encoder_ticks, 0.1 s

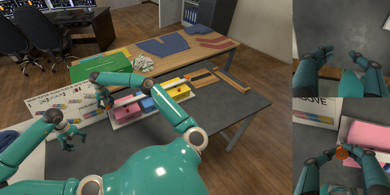R joints 145 24 -95 51 120 -92 132, 576 70 143, 0 1 -100, 23 -97 0, 21, tips 0 -21 145, 12 12 145, -12 23 147. L joints 134 99 -72 127 -59 101 -19, 373 277 165, 0 0 -100, 17 -98 0, 38, tips 0 28 146, 12 -27 147, -12 -27 147. Torso joints 337. Base. Camera -137 56 850, 66 -24 -71, -43 -90 -9
3701,2323,966,2632,3414,1004,3554,21,0,-21,145,12,12,145,-12,23,147,3573,3178,1232,3492,1374,3201,1834,38,0,28,146,12,-27,147,-12,-27,147,337,0,0,2048

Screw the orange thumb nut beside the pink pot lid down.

3723,2333,926,2660,3454,1020,3800,3,0,0,136,12,4,141,-12,2,140,3575,3179,1234,3496,1377,3201,1838,38,0,28,146,12,-27,147,-12,-27,147,337,0,0,2048
